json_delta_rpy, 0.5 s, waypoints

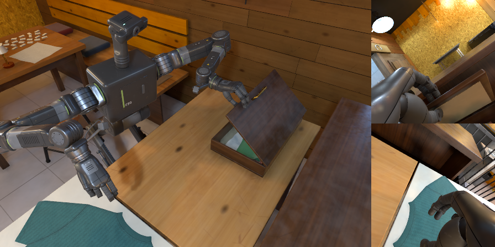R 481 -369 204, 0 6 -100, 100 -5 -1, 44, tips 15 17 124, 24 76 125, 6 76 125, -10 40 66, -22 39 60. L 543 252 237, 72 11 -68, -68 -10 -73, 17, tips 15 -30 124, 24 -62 125, 6 -62 126, -10 -40 66, -21 -39 60. Base. Camera 1003 -495 899, -55 50 -67, 69 72 -2

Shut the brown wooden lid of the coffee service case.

{"right": {"position": {"x": 0.0, "y": -0.2, "z": -0.3}, "grip": 0.47, "thumb": {"thumb_x": -0.3, "thumb_y": 0.3, "thumb_z": -0.3}, "index": {"index_x": -0.3, "index_y": 0.3, "index_z": -0.4}, "middle": {"middle_x": -0.2, "middle_y": 0.1, "middle_z": -0.4}, "ring": {"ring_x": -0.1, "ring_y": -0.6, "ring_z": -0.6}, "little": {"little_x": 0.2, "little_y": 0.0, "little_z": 0.1}}, "left": {"position": {"x": -33.0, "y": -4.5, "z": -46.2}, "rotation": {"roll": 1.4, "pitch": -7.2, "yaw": -0.1}, "grip": 0.14, "thumb": {"thumb_x": 1.1, "thumb_y": -4.4, "thumb_z": -0.2}, "index": {"index_x": -0.1, "index_y": -0.5, "index_z": -0.1}, "middle": {"middle_x": 0.0, "middle_y": 0.1, "middle_z": 0.0}, "ring": {"ring_x": -0.2, "ring_y": 0.0, "ring_z": 0.4}, "little": {"little_x": 0.3, "little_y": 0.0, "little_z": 0.4}}, "base": {"forward": -0.1, "left": -0.1, "turn_left": 0.0}}
